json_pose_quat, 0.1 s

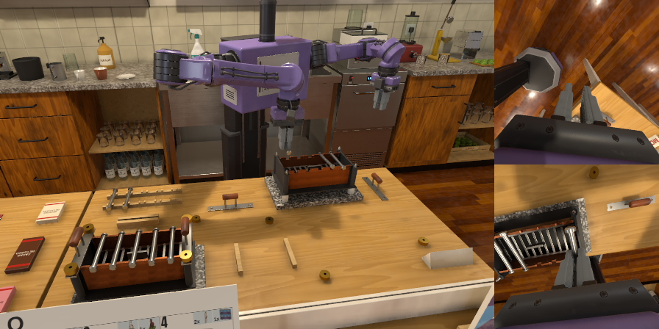R 403 -175 188, -1 -2 -100, -39 -92 2, 9. L 370 331 213, 0 0 -100, 100 6 0, 18. Base. Camera 1112 -771 636, -73 47 -49, 54 84 0
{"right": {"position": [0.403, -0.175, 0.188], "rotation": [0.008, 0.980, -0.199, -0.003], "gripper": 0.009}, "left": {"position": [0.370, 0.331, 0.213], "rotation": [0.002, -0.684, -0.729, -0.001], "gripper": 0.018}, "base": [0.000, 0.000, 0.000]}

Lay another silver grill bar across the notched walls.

{"right": {"position": [0.435, -0.108, 0.185], "rotation": [0.004, 0.981, -0.196, 0.002], "gripper": 0.000}, "left": {"rotation": [0.002, -0.684, -0.729, 0.000]}}
